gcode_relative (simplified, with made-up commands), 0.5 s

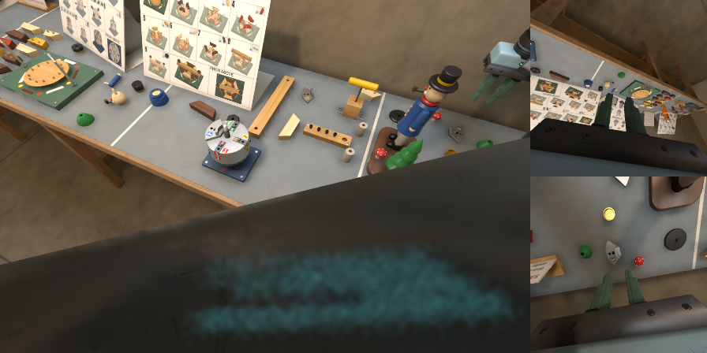R 428 -685 122, 0 -1 -100, 62 79 0, 24. L 467 380 315, 58 -1 -82, 30 94 19, 21. Base. Head -15 60. Camera 110 -17 540, 48 -13 -87, -26 -97 0

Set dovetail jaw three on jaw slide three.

T1 G91 G1 X-0.8 Y-3.0 Z-39.3
